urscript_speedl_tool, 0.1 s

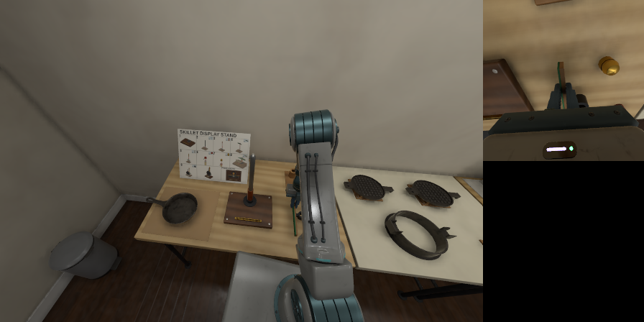R 270 750 416, -4 97 -22, 99 0 -15, 9. Base. Camera 792, 0 71 70, 100 0 0

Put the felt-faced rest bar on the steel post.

speedl(in_tool([-0.095, -0.077, -0.202, -0.04, -0.02, -0.63]), a=5)
rq_move(255)
set_base([0.000, 0.000, 0.00])
